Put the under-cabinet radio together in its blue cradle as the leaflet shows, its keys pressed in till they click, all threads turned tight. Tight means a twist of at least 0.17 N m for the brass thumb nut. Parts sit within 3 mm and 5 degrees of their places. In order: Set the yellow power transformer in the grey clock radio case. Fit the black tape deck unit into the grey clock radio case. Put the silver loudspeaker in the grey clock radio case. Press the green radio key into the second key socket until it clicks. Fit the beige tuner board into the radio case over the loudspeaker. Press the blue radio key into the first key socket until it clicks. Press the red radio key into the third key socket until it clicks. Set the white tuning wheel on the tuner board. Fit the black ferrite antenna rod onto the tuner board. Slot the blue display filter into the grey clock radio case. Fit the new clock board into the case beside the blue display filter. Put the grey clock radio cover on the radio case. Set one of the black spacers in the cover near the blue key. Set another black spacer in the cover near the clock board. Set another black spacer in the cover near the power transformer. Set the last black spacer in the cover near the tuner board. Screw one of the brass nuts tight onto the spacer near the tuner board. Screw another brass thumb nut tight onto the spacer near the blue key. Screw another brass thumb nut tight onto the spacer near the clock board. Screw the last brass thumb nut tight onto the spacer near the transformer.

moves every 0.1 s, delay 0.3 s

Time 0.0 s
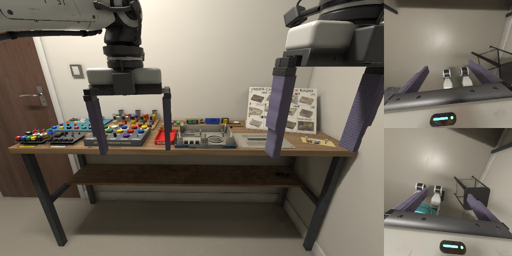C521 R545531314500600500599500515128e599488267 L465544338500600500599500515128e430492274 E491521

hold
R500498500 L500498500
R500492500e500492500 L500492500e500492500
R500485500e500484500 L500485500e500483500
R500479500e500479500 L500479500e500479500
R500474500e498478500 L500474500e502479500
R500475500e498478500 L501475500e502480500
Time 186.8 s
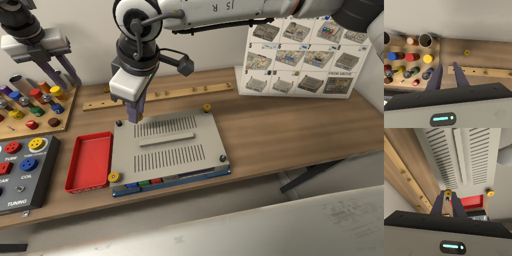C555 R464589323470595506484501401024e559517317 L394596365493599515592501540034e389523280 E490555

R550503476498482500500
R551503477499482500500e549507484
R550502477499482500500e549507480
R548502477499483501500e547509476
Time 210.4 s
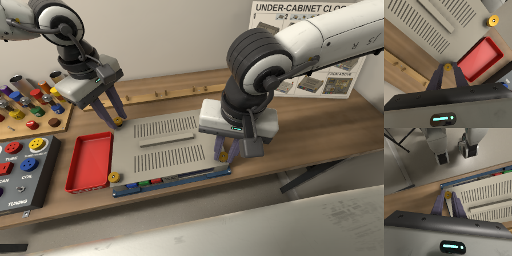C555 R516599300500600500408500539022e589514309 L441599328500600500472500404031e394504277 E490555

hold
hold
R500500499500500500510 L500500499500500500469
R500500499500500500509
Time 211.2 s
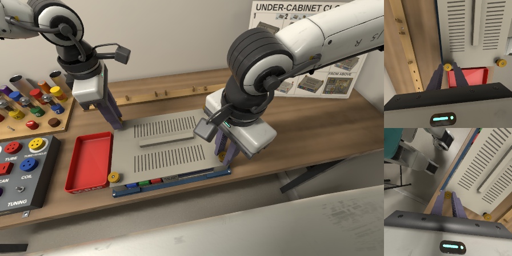C555 R516599300500600500444500583022e588512309 L441599328500600500527500404031e395501276 E490555

R500500501500496500500 L500500499499504500500
R500500501500478500500 L500500499499522500500
R500500500500459500500 L500500499500541500500
R500500500500450500500 L500500499500550500500
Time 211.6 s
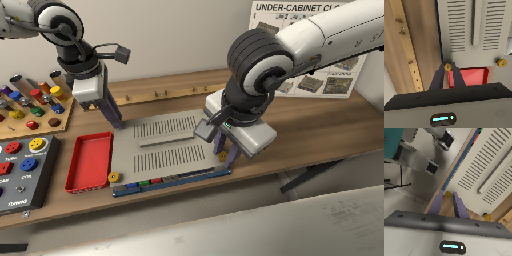C555 R516599299500600500443500582031e588512309 L441599328500600501527500404023e395502276 E490555

R500500500501449500500 L500500499500551500500e496507501
R500500500501449500500 L500500500500551500500
R500500499500449500500 L500500500500551500500
R500500500500449500500e501503500 L500500500500551500500
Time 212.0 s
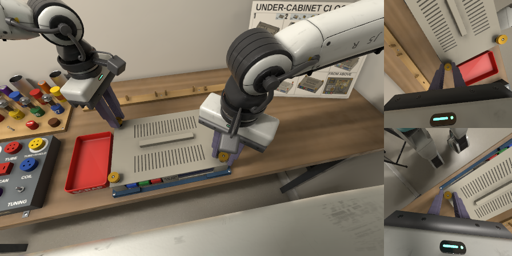C555 R516599299500600500406500534031e588514310 L441599328500600500466500406023e393505277 E490555

R500500500500449500500 L500500500500552500500
R500500500500449500500 L500500500500552500500
R500500500500449500500e501503500 L500500500500551500500e497504500
R500500500500448500500 L500500500500551500500
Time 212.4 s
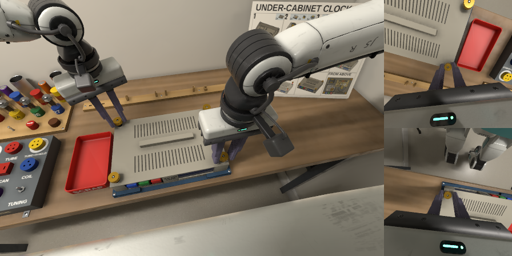C555 R516599299500600500406500467031e589516310 L441599328500600500414500448023e391508277 E490555

R500500500500448500500 L500500500500551500500
R500500500500449500500 L500499500500551500500
R500500500500449500500e501502500 L500499500500551500500
R500500500500449500500 L500499500500551500500
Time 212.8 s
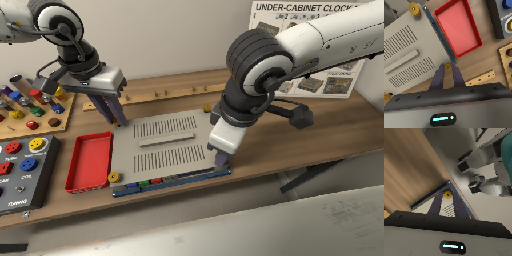C555 R516599299500600500457500410031e589518310 L441599328500600500403500525023e390511277 E490555

R500500500500449500500 L500499500500551500500e499502500
R500500500500449500500 L500499500500552500500
R501500500500449500500 L500499500500552500500
R500500500500449500500e500502500 L500499499500551500500
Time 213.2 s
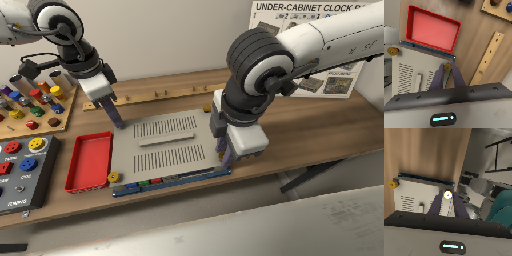C555 R516599299500600500543500410031e590520310 L441599328500600500457500590023e388515277 E490555

R500500500500449500500 L500499499500551500500
R500500499500449499500 L500499499500551500500e499503500
R500500499500449500500 L500499499500551500500
R500500500500448500500e500501500 L500499499500551500500
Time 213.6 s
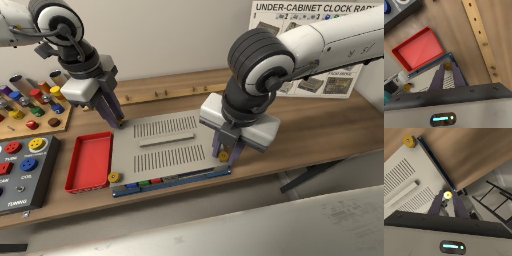C555 R516599299500600500594500466031e590521310 L441599328500600500534500594023e387518277 E490555

R500500500500448500500 L500499499500552500500
R500500500500449500500 L500499499500552500500
R500500500500449500500 L500499499500551500500e499502500
R500500500501449500500 L500499499500551500500
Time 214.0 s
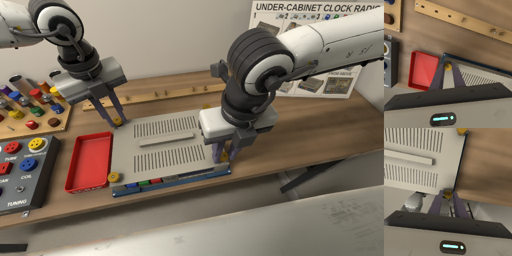C555 R516599299500600500590500543031e590522311 L441599328500600500590500543023e387520277 E490555

R500500499501452500500 L500499499500548500500
R500500499500471500500 L500499499500530500500
R500499500500490500500
hold
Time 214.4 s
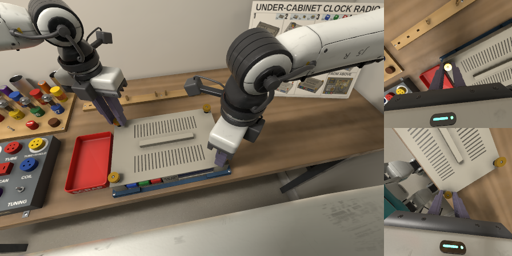C555 R516599299500600500534500594031e590525311 L441599328500600501594500467023e386522277 E490555

R500500500500500500469 L500499499499500500510
L500499499499500500508
hold
L500499499500499500500
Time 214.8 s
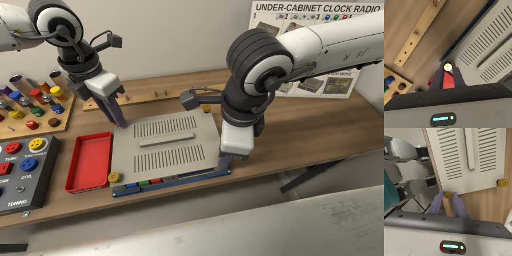C555 R516599299500600500517500598031e590525311 L441599328500600500587500451023e386522277 E490555

hold
hold
hold
hold
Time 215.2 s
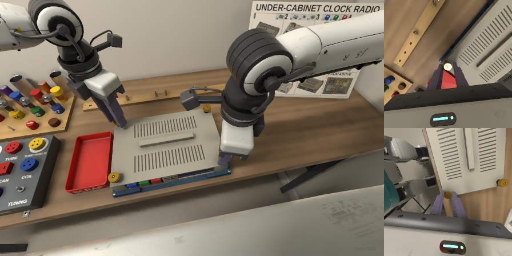C555 R516599300500600500518500598023e590525311 L441599328500600500587500451031e386522277 E490555

R500500499500523500500e499495500 L500500500500478500500e502495500
R500500499500546500500 L500500500500457500500
R500500499500554500500 L500500500500450500500
R500500499500554500500e500497500 L500500500500449500500
R500500499500554500500 L500500500500448500500
